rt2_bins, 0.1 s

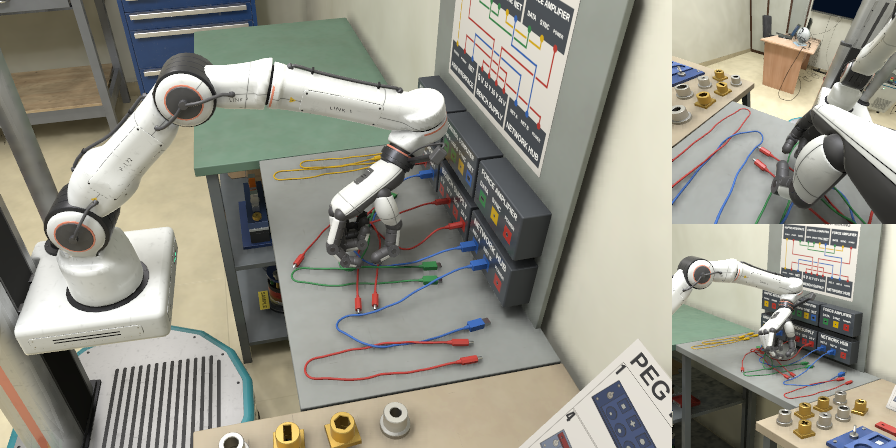R 588 -185 55, 3 -39 -92, -100 -6 0, 4, tips 24 48 155, 25 86 157, 8 61 105, -14 57 94, -30 56 84. Base. Camera 428 -953 775, 11 78 -62, 99 -16 -3

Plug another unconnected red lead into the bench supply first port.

0 128 128 128 128 128 128 246 128 128 128 128 128 128 128 128 128 128 128 128 128 128 128 128 128 128
